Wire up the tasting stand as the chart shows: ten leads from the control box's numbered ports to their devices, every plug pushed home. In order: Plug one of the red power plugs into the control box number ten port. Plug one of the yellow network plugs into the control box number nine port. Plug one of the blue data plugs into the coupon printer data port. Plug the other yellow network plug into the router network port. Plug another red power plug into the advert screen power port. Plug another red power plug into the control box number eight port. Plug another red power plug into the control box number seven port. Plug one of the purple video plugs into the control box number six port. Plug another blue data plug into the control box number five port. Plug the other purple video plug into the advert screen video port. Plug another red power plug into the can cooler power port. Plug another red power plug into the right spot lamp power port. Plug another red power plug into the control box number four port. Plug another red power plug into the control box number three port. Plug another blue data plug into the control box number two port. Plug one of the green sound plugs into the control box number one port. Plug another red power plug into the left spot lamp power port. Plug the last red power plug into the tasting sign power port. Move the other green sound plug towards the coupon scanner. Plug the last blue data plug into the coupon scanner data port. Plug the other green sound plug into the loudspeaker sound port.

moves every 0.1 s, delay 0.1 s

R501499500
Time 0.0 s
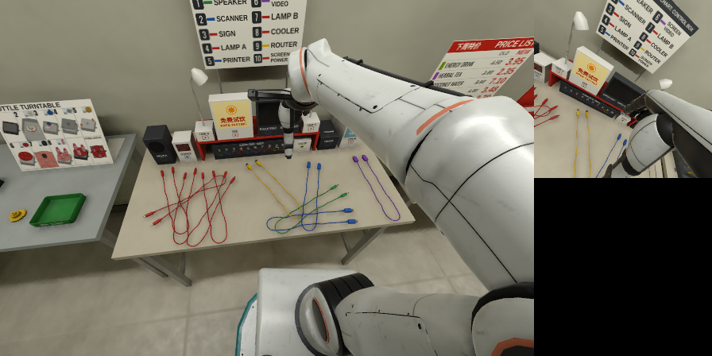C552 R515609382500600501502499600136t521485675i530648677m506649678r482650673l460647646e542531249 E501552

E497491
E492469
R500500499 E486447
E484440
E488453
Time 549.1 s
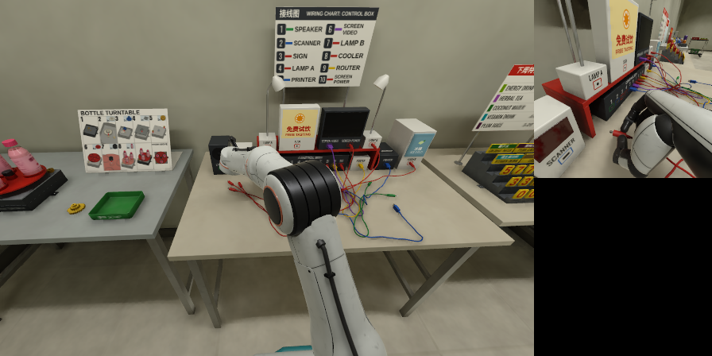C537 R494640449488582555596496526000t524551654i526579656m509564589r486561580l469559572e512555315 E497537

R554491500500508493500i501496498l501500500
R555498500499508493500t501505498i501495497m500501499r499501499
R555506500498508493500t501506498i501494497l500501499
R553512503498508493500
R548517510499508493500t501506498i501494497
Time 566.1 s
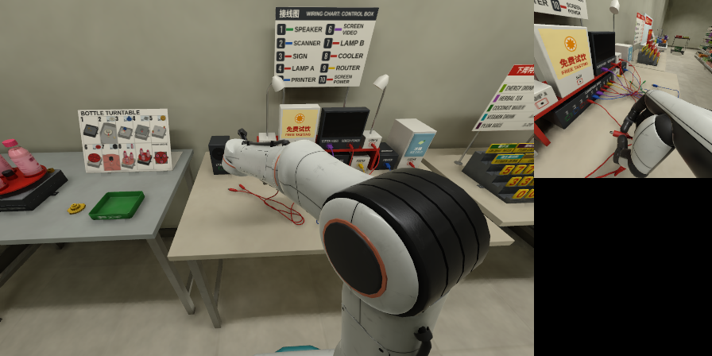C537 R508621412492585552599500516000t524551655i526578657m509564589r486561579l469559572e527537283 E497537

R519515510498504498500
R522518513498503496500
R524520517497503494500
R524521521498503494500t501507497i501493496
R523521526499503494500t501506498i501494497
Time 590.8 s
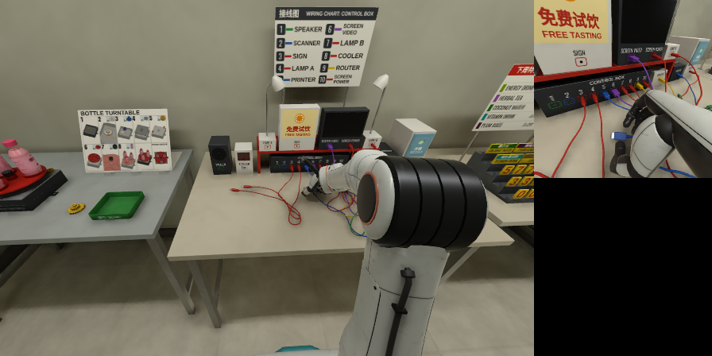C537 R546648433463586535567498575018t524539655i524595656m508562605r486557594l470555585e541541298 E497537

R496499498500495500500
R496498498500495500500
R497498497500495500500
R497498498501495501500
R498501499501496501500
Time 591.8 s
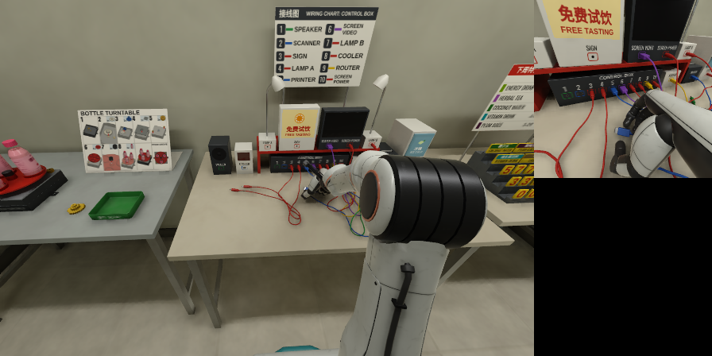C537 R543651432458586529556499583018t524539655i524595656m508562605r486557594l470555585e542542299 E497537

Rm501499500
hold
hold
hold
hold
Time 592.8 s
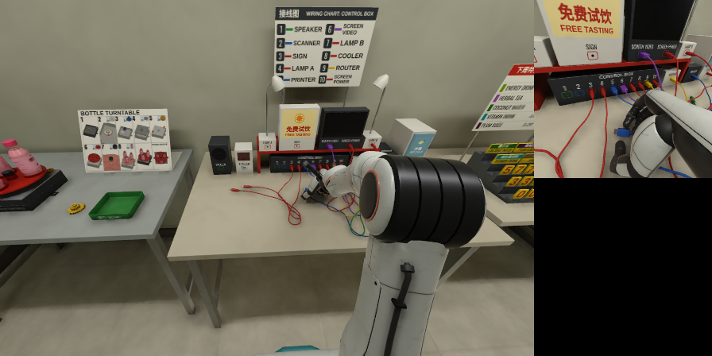C537 R543651432458586529556499583018t524539655i524595656m509561605r486557594l470555585e542542299 E497537

R500496501t500504498i500496498m500500498r500500498l500501498
R504497504500499501500t500501499i500499499m499501500r500499500l500501500
R509499508t501505498i501496498m500501498r500500498l500501498
R512499510t501507498i501493498m500500495r500500496l501500496
R511499509t501509497i501491497l501501496
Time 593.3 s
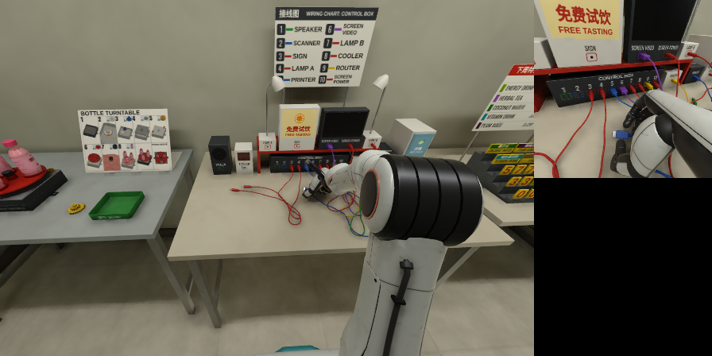C537 R545651434457586528555500584014t524542654i525592655m509562604r486557593l470556584e543543301 E497537

R507499505t500498501i500501501m500500503r500500502l500499502
R502499501t500493503i499506503m500500503r500500503l500500503
R500498500m500500503r500500503
Rm500500502r500500502l500500501
hold
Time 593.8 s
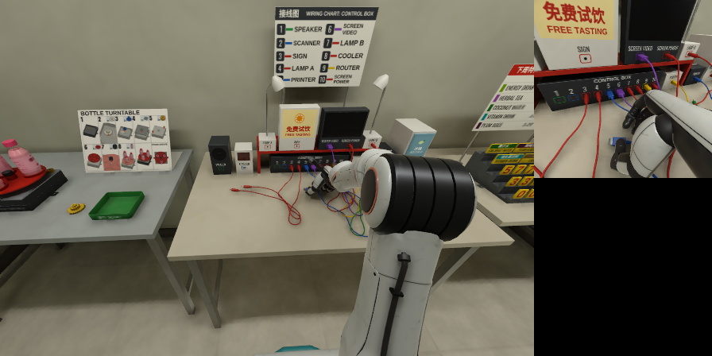C537 R548651437457586528555500584014t525542654i525592656m509562603r486557592l470556583e544544303 E497537

hold
R497499494
R495499489500501499500
R496498491
hold
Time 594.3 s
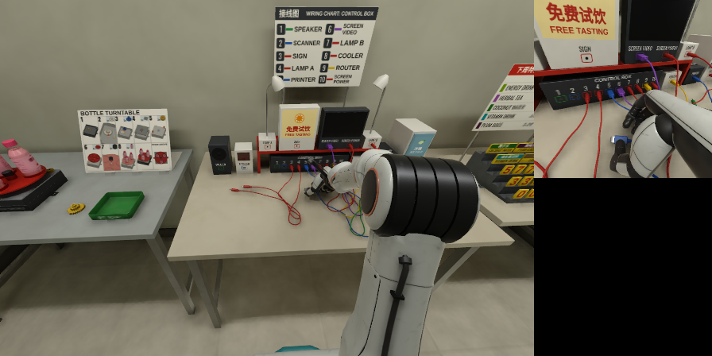C537 R547651435458586529555499583015t525540655i525592656m509561605r486557594l469556584e544543301 E497537

hold
hold
hold
hold
R500500498500501498500
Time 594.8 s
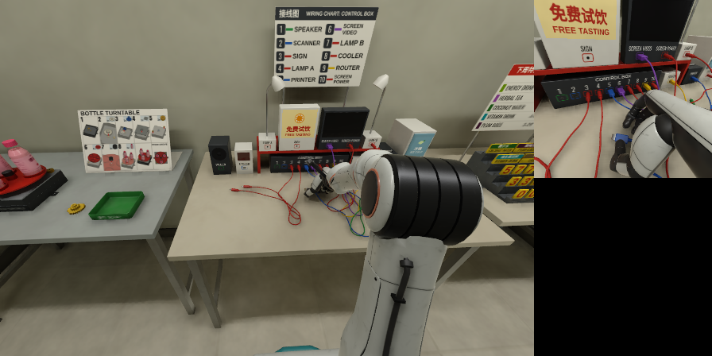C537 R547650434458586529555499583015t525540655i525592656m509561605r486557594l469556584e543543301 E497537

R501500497499501496500
R500500497499502495500
R500500498500502495500
R500500498500501496500
R501499498500501497500
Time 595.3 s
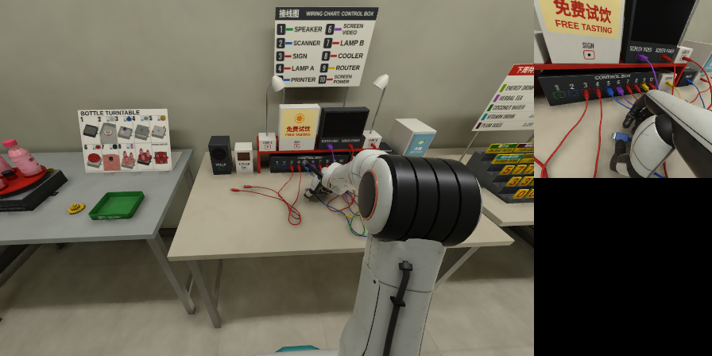C537 R547651434464589529557496582015t525540655i525592656m509561605r486557594l469556584e542542300 E497537

R500499498500501497500
R500499498499501497500
R500499499499501497500
R500500499500501497500
R500501499500501496500
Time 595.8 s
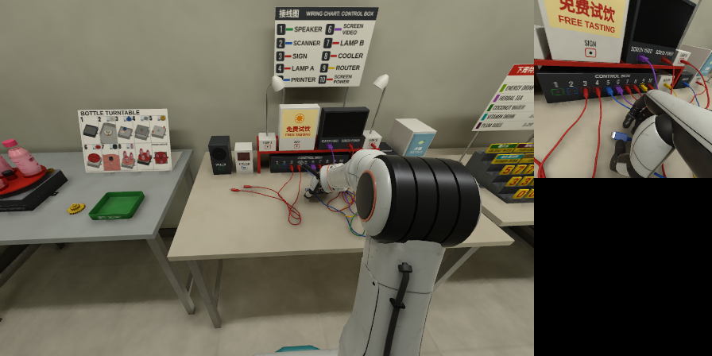C537 R548651433470591529558493581015t525540655i525592656m509561605r486557594l469556584e541542299 E497537

R500501498499501496500
R499501498500502495500
R499501498500502494500
R500502499500501493500
R501501500500501494500
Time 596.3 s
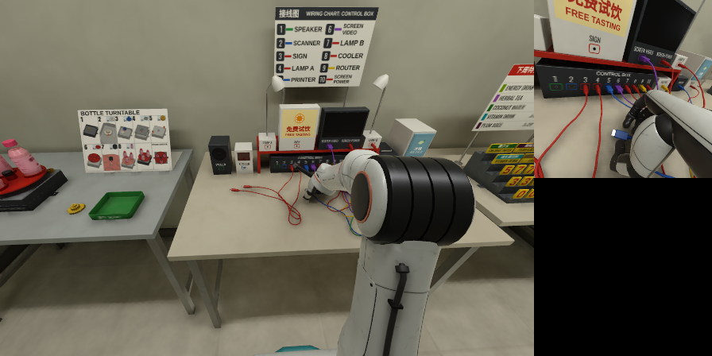C537 R548652433479593529560488579015t525540655i525592656m509561605r486557594l469556584e539542299 E497537

hold
hold
hold
hold
R504499496501502499500
R506498494502503498500
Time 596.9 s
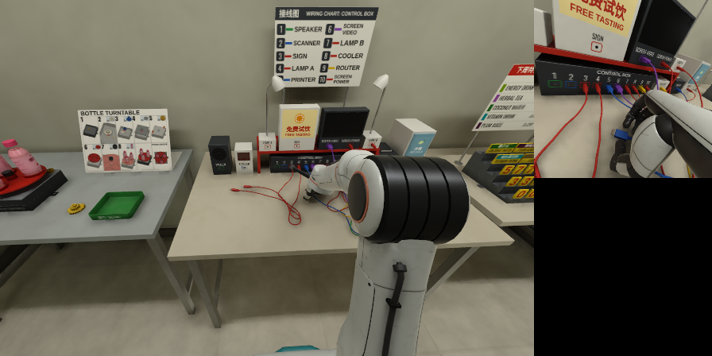C537 R549653433484594529560486579015t525540655i525592656m509561605r486557594l469556584e539542300 E497537

R504498496502502498500
hold
hold
hold
Rt499505500i500497500
Rt499507500i500495500
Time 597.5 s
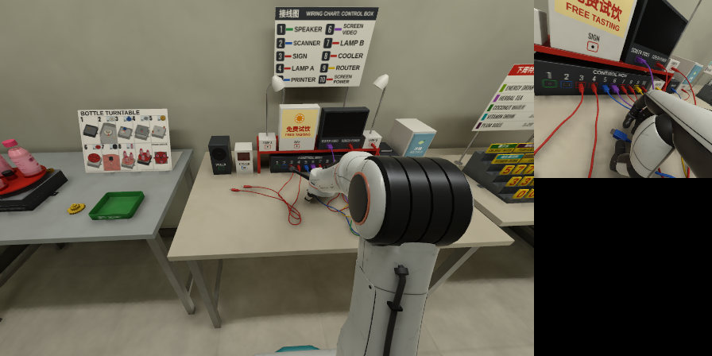C537 R550653432486594532562483577015t525540655i525592656m509561605r486557594l469556584e538542299 E497537

Rt500506500
Ri500495500
Ri500495500
Rt500501500i501495500
Rt500502500i501495500
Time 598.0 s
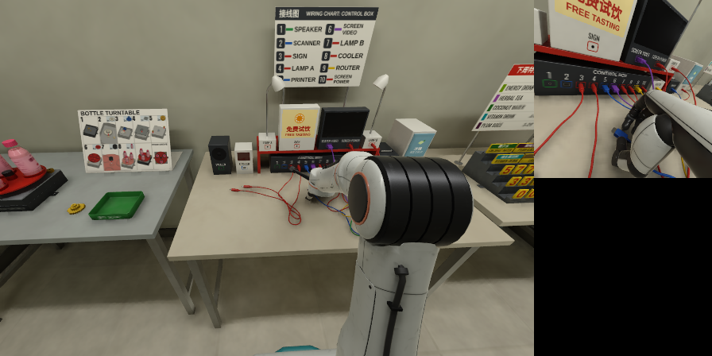C537 R550653432486594532562483577005t525547655i525586657m509561605r486557594l469556584e538542299 E497537

Rt500504500i501495500
Rt500500499i500498500
Rt500505498i500495498m500500499r500501498l501500499
Rm500500497r500501497l501500497
Rm500500496r500500496
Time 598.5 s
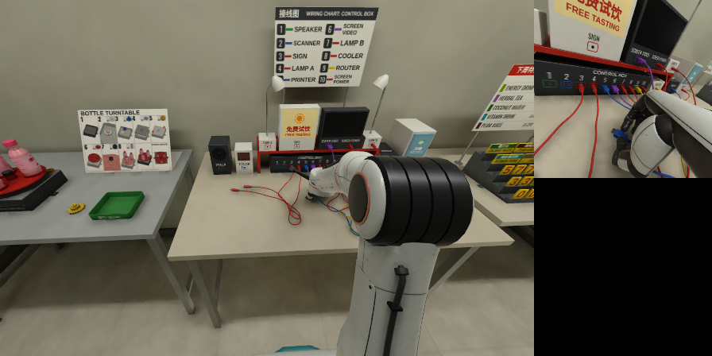C537 R550653432486594532562483577002t524548655i526582657m509561605r486557594l470556584e538542299 E497537

Ri501495498m500500496r500500497l500501497
Rt501506497i501494497m500500497r500501497l500501498
Rt501507497m500500497r500501497l500501498
hold
Rt501508497i501493497m500500497r499501498l501500498
hold
Rt501509496i501492496m500500497r500501498l500500498
Rt501510496i502491496m500500497r500501498
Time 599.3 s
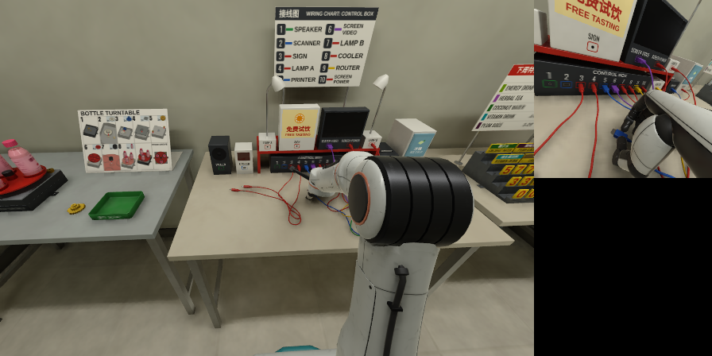C537 R550652432486594532562483577002t524548655i526581657m509562598r486559587l470557578e538542299 E497537

hold
Rt501511495i502490495m500500497r500500498l501501499
hold
Rt502512495l500501499
Rt501507497i501495497m500500502r500500502l501499502
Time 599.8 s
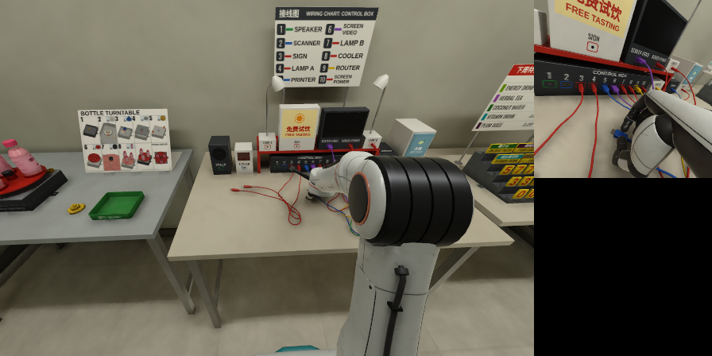C537 R550652432486594532562483577002t524548655i526581657m509563595r486559584l470558576e538542299 E497537

Rt500498499i499505499m500498505r500499507l500500504
Rt500492501i498511500m500498507r500499505l501498507
R501499499t500491501i498512500m500498507
Rt500494500m499500504r500500503l501498504
Ri500502500m499501503
Rt500500499m500501502r500500503
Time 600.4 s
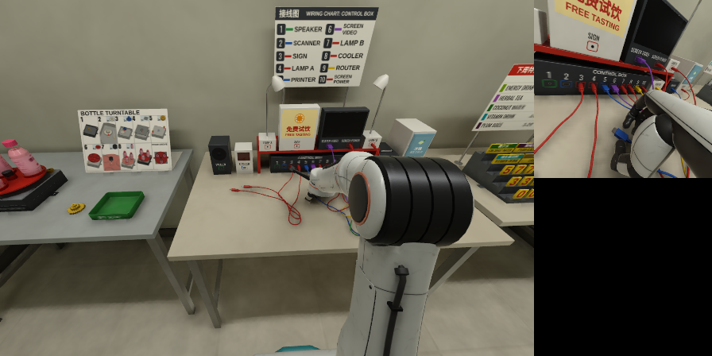C537 R550653432486594532562483577015t524541655i524593656m509560603r486558590l470556583e538542299 E497537

Rm500501502r500499502
Ri500499500
R500499499500500501500
R502499499501502506500
R504500498502503510500
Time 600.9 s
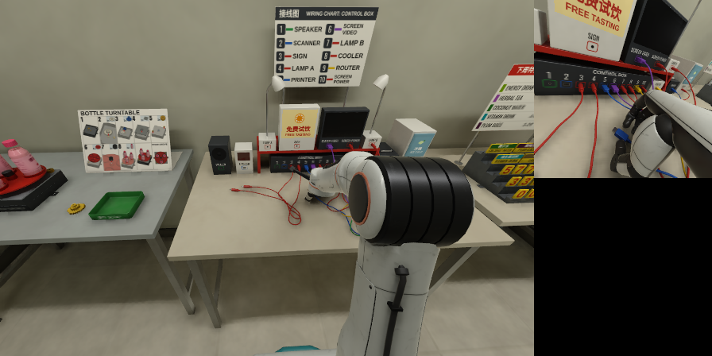C537 R550653432486594532562483577016t524540654i525593656m509562605r486557593l470555584e538542299 E497537

R504500497502503512500
R503500497501503512500
R503499498501502509500
R502499499501501505500
R502499499501501504500
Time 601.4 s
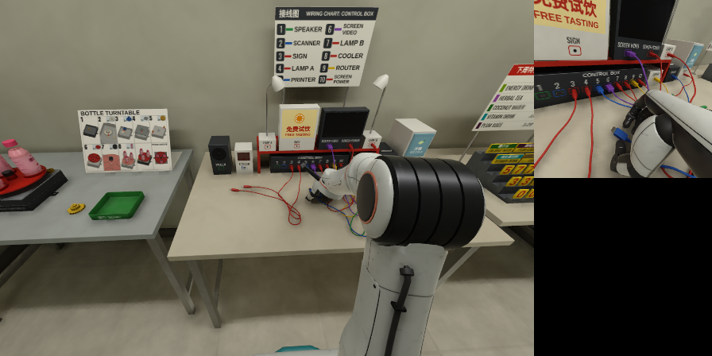C537 R551653431470589535568494573016t524540654i525593656m509562605r486557593l470555584e541541298 E497537

R501500498500501504500
R501500498500501504500
R501498499500501503500
R502498500500500502500
R501498500500500501500
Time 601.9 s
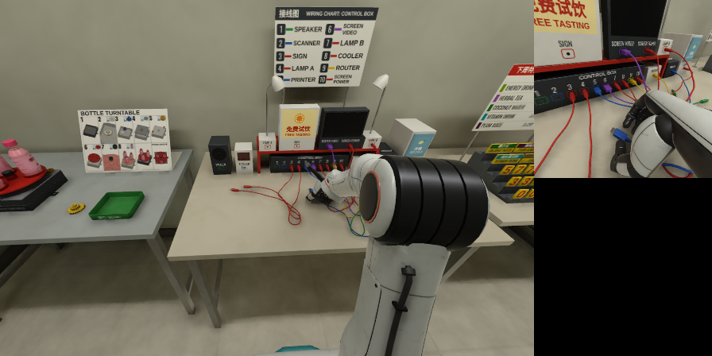C537 R551653431465586537570498572016t524540654i525593656m509562605r486557593l470555584e542541298 E497537

R501499499
hold
hold
hold
R500499499500500500500
R500500498499502500500
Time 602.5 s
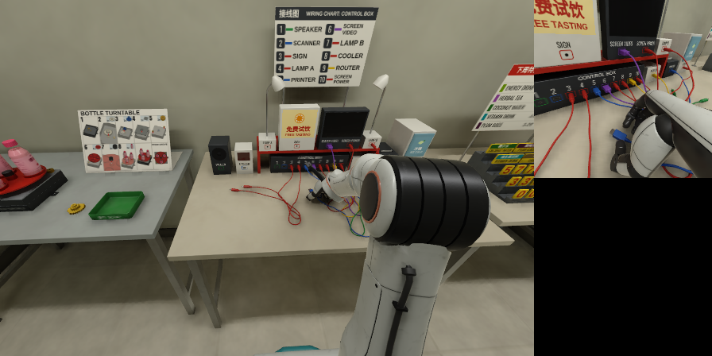C537 R552653431464586537570498571016t524540654i525593656m509562605r486557593l470555584e542541298 E497537

R500501497499503500500
R500500498501504500500
R500499499501505499500
R500498499501505499500
R500499498501505500500
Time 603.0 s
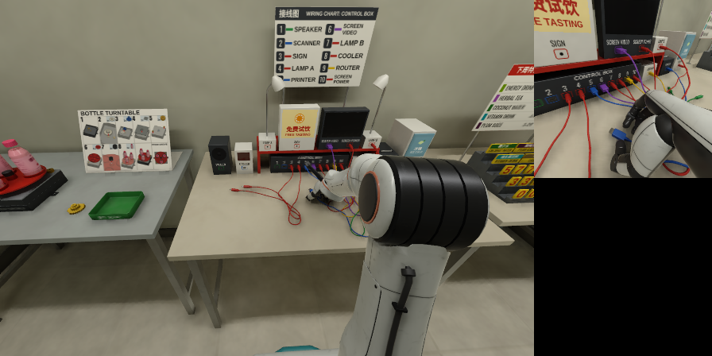C537 R552653431467586538574499567016t524540654i525593656m509562605r486557593l470555584e541541298 E497537

R500500498501505500500
R499500497500508500500
R499500496499512500500
R500500497499509500500
R500501499500503500500
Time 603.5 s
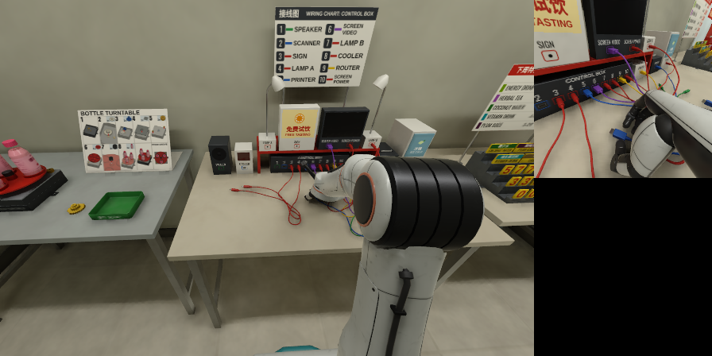C537 R552653430473586544583498556016t524540654i525593656m509562605r486557593l470555584e539541297 E497537

R500502500
R500503499
R501502499
R500499499
hold
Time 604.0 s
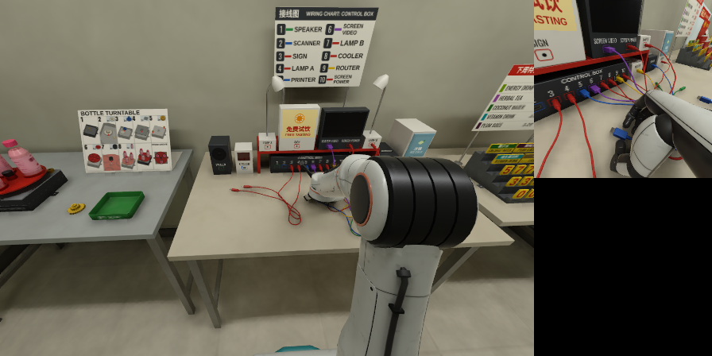C537 R552654430474586545585498553015t524540654i525593656m509562605r486557593l470555584e538541298 E497537

hold
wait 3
R501499499t500500501
R502500498t500504500i500495500
R503500496
Rt500504500i501495500
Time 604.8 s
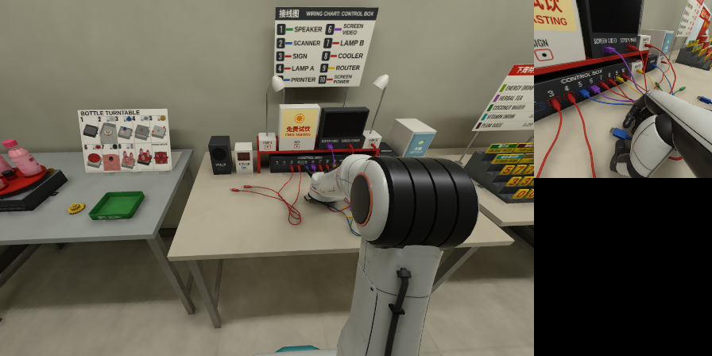C537 R552654430474586544585498553015t524540655i525593656m509562605r486557593l470555584e539541298 E497537

Rt500503500i501495500
Ri500495500
Rt499503500i500495500
Rt499503500i500495500
Rt499504500i500495500
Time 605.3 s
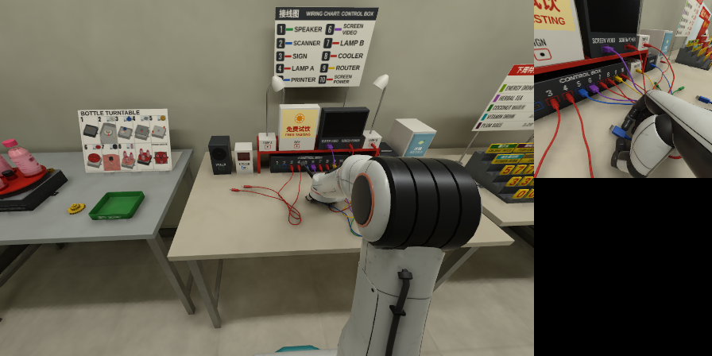C537 R553654429474586544585498553006t525546654i525584657m509562605r486557593l470555584e539541297 E497537

Rt500501499i501498499
Rt500506498i501493497m500500497r499501497l500501498
Rt501511495i502489494m500499495r500500496l501500496
Rr500500496l501501496
Rt501512496i502489495m500500495r500500496l501501496
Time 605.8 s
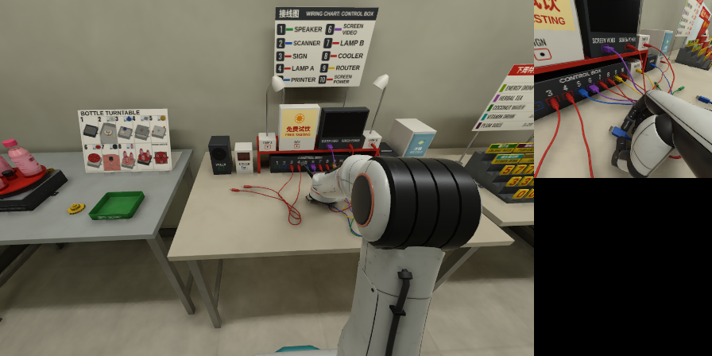C537 R553654429474586544585498553003t525547654i526581656m509562603r486557591l470556582e539541297 E497537

Rt500508498i501493497m500500495r500500496l501501496
Rt500505499i501495498r500501496
Rm500500496r500501496l500501497
Rt500507498i501493497m500500496r499501496l500501497
Rt500506498i501494497m500500496r499501496l500501497
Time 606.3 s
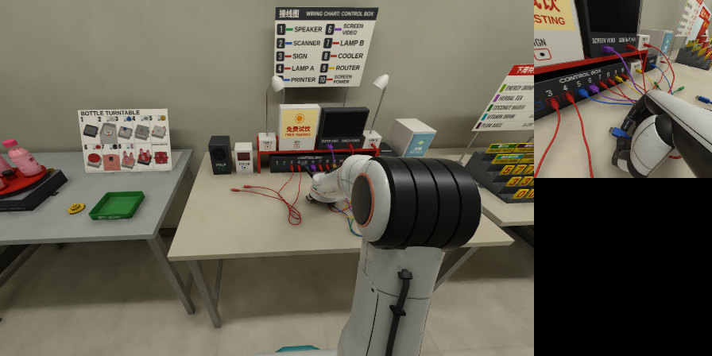C537 R553654429474586544585498553002t525548654i526581657m509562597r486558585l470557577e539541297 E497537

Rm500500496l500501497
Rt500508497i501492496m500500496r500502498
Rt500506498i501494497m500501496r500502498l500501498
Rl500501499
Rm500502498r499502499
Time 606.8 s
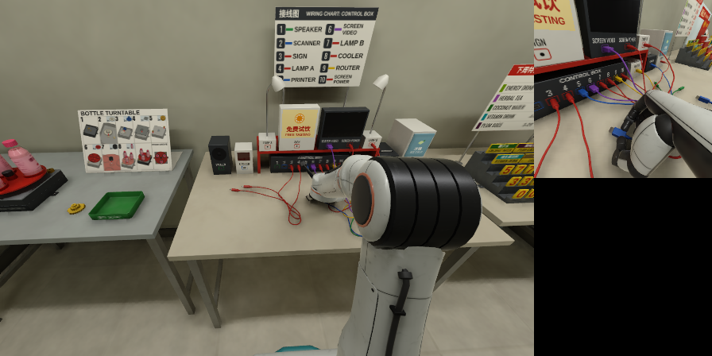C537 R553654429474586544585498553003t525548654i526581657m509562591r486560580l469559572e539541297 E497537

Rt500507498i501493497
Rt501508497i502492496
Rt501509497i502491496
Rt501510496i502490495
Rt500507498i501493497m500500499
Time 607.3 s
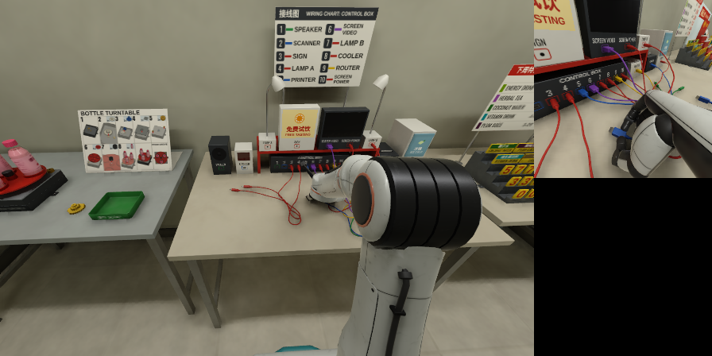C537 R553654429474586544585498553004t525548654i526581657m509564590r485561579l469559572e539541297 E497537

Rt500505498i500494497
hold
Rt500507498i501493497
Rt500506498i501494497
hold
Rt500508498i501493497
Rt501509497i502492496
Rt501510497i502491496
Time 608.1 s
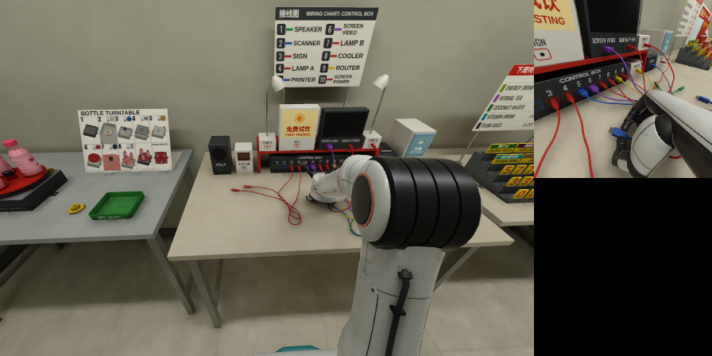C537 R553654429474586544585498553004t525548654i526581657m509564589r485561579l469559572e539541297 E497537

Rt501511496i502490495
Ri502489494
Rt501512496i502488494
hold
Rt501511496i502489494
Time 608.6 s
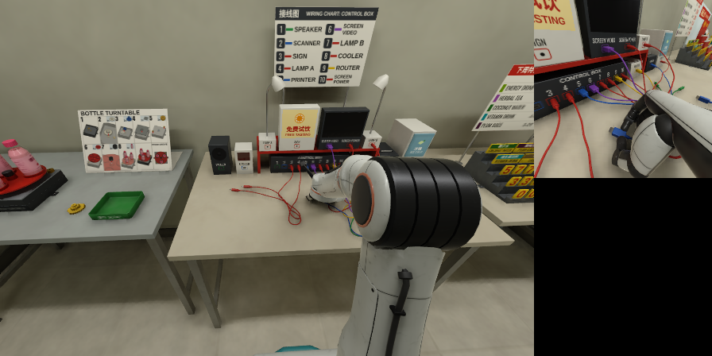C537 R553654429474586544585498553003t525548654i526581657m509564589r485561579l469559572e539541297 E497537

Rt501512496i502488494
hold
hold
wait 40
R498493501501499500500t501514495i502486493
R494485504503499500500t501515494i502485492
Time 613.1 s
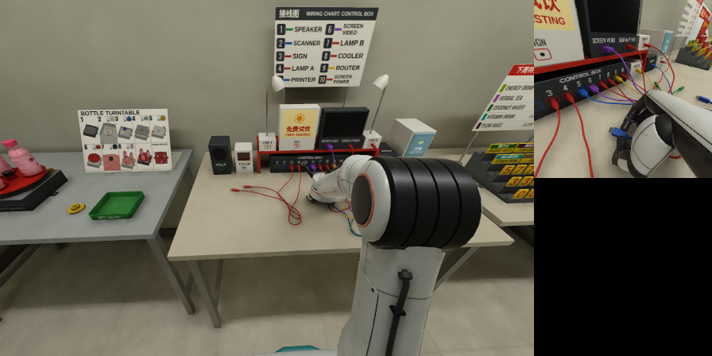C537 R553654429474586544585498553003t525548654i526581657m509564589r485561579l469559572e539541297 E497537

R489479506504501499500t501511496i502488494
R484479507503503498500t501507498i502492496r500500499
R477479510502505497500t501508497i502491495
R472482511501506497500t502510496i502490495
R467487513500507498500t502511495i502488494
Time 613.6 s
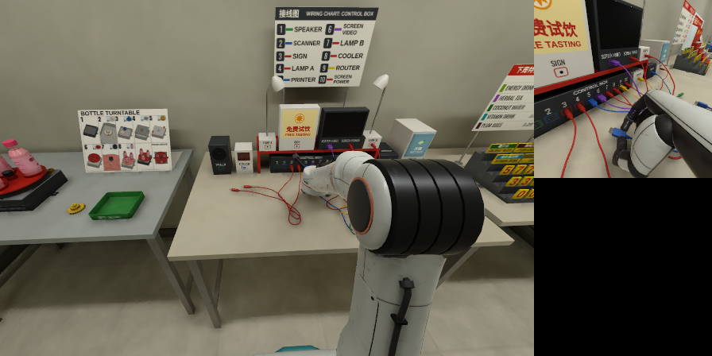C537 R547645432476584549586494551003t524548655i526581657m509564589r485561579l469559572e536540295 E497537

R465492514499507498500t502513495i502487493
R465499518498508499500t502514494i503485492
R468504521498509500500t502516493i503484491
R474507523498510500500
R479506524499510501500
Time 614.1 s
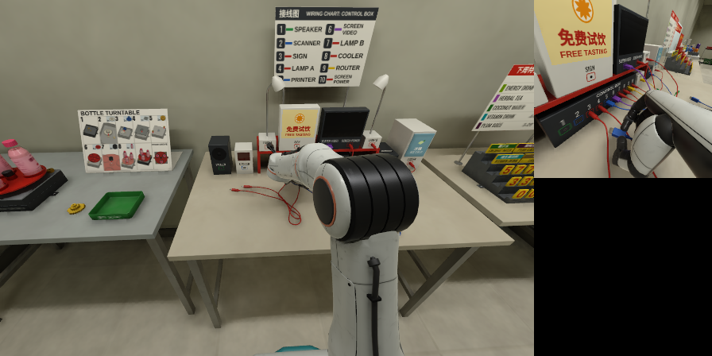C537 R529641442488585551593492536003t524549654i526581657m509564589r486561579l469559572e527545305 E497537

R486506525500510502500
R491505525500509502500
R494503524501507502500
R497501520502505502500
R500500512502503501500
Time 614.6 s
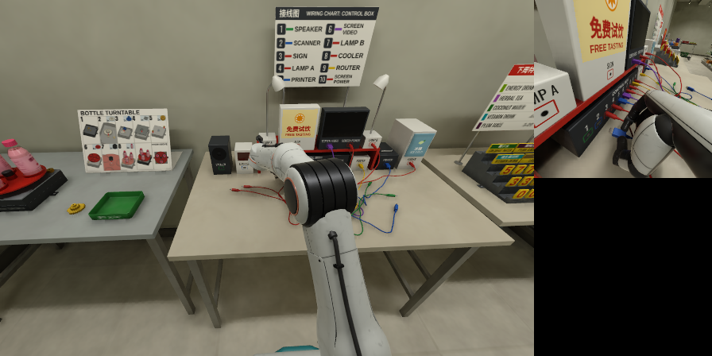C537 R521645456495586551598495519002t524549654i526581657m509564589r486561579l469559572e520557321 E497537

hold
hold
Rt502514494i503486492
R500499500500500500500t502509497i502490495r500501499
R500499503499503501500
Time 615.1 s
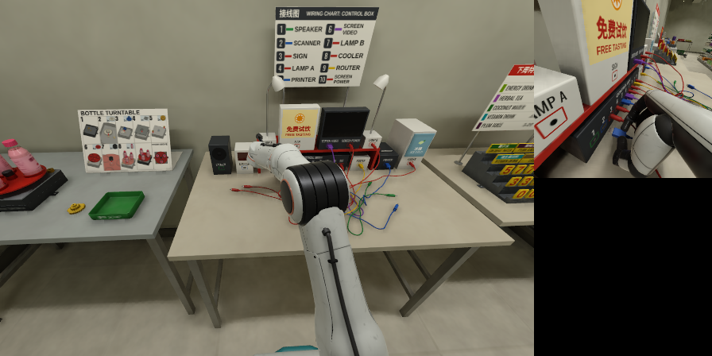C537 R521645459495585552599495516002t524549654i526581657m509564589r486561579l469559572e519560323 E497537

R500499506499505501500
R500499507499506501500t502511496i502489494
R500499506499506501500t502513495i503487493r499500500
R500500505t502515494i503485492
R500500504499501500500t502516493i503484491
